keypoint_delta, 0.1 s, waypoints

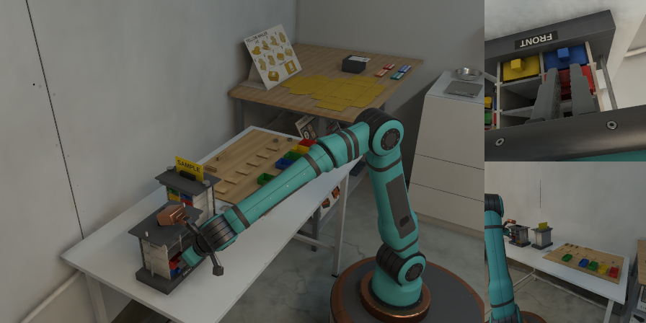R -203 957 1098, -54 77 34, -54 0 -84, 13. Base. Camera 1045, -1 48 88, 100 2 0

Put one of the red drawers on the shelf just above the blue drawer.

R484500510493500489507500511 B499501500
